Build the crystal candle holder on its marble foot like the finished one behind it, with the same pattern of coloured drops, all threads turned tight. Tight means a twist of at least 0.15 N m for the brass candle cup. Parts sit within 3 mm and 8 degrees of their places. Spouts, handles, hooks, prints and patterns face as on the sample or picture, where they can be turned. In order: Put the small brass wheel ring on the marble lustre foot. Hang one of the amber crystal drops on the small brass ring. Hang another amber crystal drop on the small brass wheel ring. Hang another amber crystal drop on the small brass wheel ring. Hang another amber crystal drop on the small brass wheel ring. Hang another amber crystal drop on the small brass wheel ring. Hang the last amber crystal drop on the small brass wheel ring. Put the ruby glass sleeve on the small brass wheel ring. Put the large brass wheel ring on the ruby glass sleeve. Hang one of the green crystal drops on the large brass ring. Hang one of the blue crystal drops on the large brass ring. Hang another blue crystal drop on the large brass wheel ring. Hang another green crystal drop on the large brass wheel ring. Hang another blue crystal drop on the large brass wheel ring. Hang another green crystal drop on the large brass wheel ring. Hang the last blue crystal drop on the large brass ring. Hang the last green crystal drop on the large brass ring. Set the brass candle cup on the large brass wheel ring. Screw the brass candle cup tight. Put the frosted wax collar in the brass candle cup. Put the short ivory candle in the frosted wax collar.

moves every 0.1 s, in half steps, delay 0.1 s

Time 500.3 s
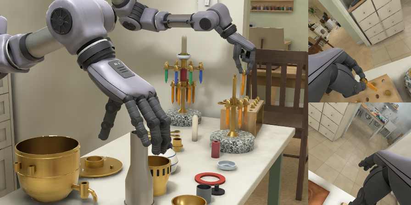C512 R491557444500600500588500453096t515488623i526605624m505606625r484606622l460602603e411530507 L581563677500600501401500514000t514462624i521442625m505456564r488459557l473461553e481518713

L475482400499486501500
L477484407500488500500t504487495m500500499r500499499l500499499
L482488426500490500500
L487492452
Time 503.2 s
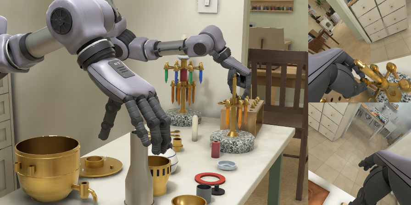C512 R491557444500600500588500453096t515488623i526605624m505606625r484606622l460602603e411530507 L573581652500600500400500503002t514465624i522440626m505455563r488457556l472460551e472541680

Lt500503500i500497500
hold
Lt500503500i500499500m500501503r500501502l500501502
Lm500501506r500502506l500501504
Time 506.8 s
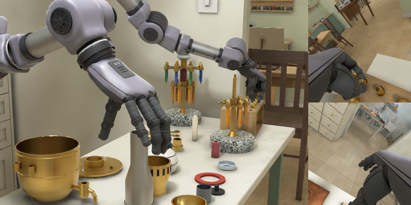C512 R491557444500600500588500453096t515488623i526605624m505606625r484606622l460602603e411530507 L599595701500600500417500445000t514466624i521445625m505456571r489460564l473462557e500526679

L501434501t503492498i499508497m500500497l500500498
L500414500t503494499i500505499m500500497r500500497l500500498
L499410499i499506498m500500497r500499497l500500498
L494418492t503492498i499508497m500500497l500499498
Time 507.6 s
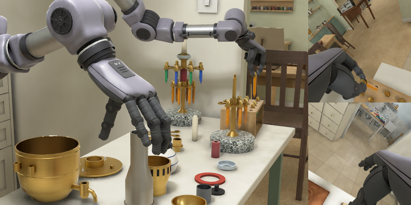C512 R491557444500600500588500453096t515488623i526605624m505606625r484606622l460602603e411530507 L595567696500600501417501445000t514465624i521444625m505456564r488459557l473461552e492526692

L437480412r500499499l500499499
L436486410
L434488409t504487496l500499500
L434488409
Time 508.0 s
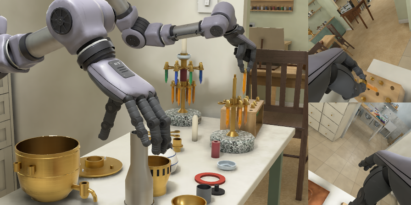C512 R491557444500600500588500453096t515488623i526605624m505606625r484606622l460602603e411530507 L581562678501600501417501445000t514465624i521445625m505455563r488457556l472460551e484533689

L439488413499500501500
L443488417
L452490434
L469494457
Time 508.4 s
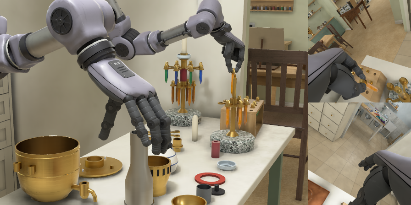C512 R491557445500600500588500453096t515488623i526605624m505606625r484606622l460602603e411530507 L568559659501600500417501445000t514465624i521445625m505455563r488457556l472460551e476541674

L486498479t504489497i499511496
L497500492t504493498i499507497
Lt504494498i500505498r500500501
Lt503494499m500500501l500501501
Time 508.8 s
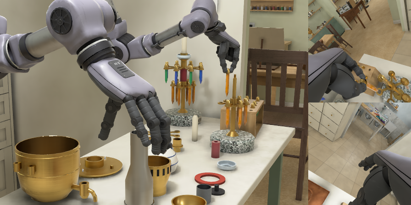C512 R491557444500600500588500453096t515488623i526605624m505606625r484606622l460602603e411530507 L563558654500600500417500445000t514465624i521445625m505455563r488457556l472460551e473544667

L500502500
L499512499i499507498m500500502r500501501
L497524500
L497532500
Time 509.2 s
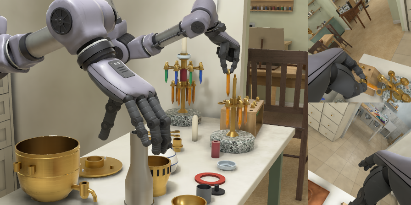C512 R491557444500600500588500453096t515488623i526605624m505606625r484606622l460602603e411530507 L563559654500600500417500445001t516466624i521444626m505455564r488457557l472461552e473544667

L499536499
L500548497
L500558497
L500564497
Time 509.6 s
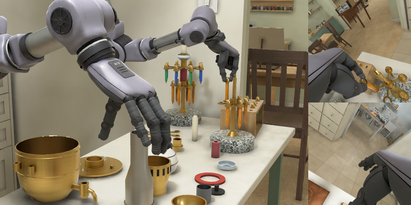C512 R491557444500600500588500453096t515488623i526605624m505606625r484606622l460602603e411530507 L563568653500600500417500445001t516466624i521444626m505455565r488458557l472461552e470545667

L499562499t501494498
L501548499
L500530500
L500512500l500500501
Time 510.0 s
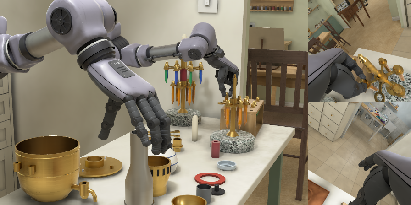C512 R490557444500600500588500453096t515488623i526605624m505606625r484606622l460602603e411530507 L563580653500600500417500445001t515466624i521444626m505455565r488458557l472461552e466546666

hold
hold
hold
Lt501497499i500503499
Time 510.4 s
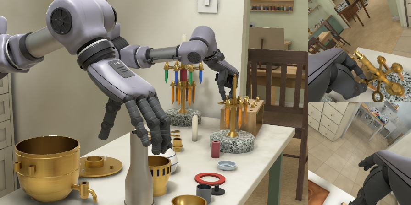C512 R491557444500600500588500453096t515488623i526605624m505606625r484606622l460602603e411530507 L563582653500600500417500445001t515466624i521444626m505455565r488458557l472461553e466546666

Lt501500500i500501500
Lt500501500i500499500
hold
Lt500501500i500499500
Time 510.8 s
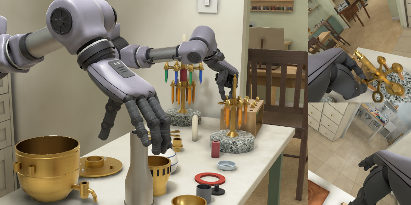C512 R491557444500600500588500453096t515488623i526605624m505606625r484606622l460602603e411530507 L563582653500600500417500445003t515467624i521443626m505455565r488458557l472461553e466546666

Lt500501500i500499500
Lt500503500i500496500
Li501496500m500500502r500501502l500501501
Lt500501500m500501505r500501505l500501504
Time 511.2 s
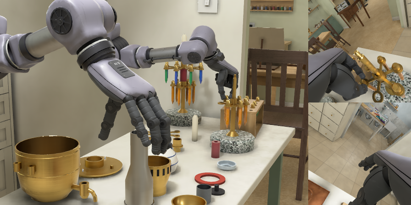C512 R491557444500600500588500453096t515488623i526605624m505606625r484606622l460602603e411530507 L563582653500600500417500445006t515469624i522440626m505455565r488458557l472461553e466546666

Lm500501507r500501506l500501504
L501490501t500501500i500497500r500501505l500501504
L501474501t500503500i501496500m500500504r500501504l500501503
L505466515500496500500
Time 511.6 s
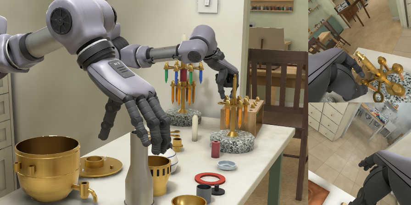C512 R490557444500600500588500453096t515488623i526605624m505606625r484606622l460602603e411530507 L563580653500600500417500445008t515470624i522437626m505456572r489460564l473462558e466546666

L511468538500492500500
L519482564500488500500m500500501
L526500590500484500500
L528516605500482500500
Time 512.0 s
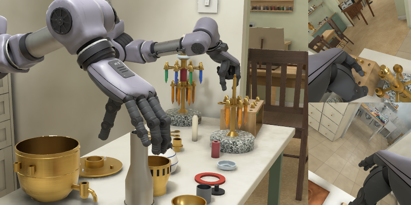C512 R491557444500600500588500453096t515488623i526605624m505606625r484606622l460602603e411530507 L566575663500600500421500439012t515473624i522434626m505456574r489460566l473463559e470544673

L528524608500482500500
L529528606500480500500
L529530606500480500500
L529530604501482499500
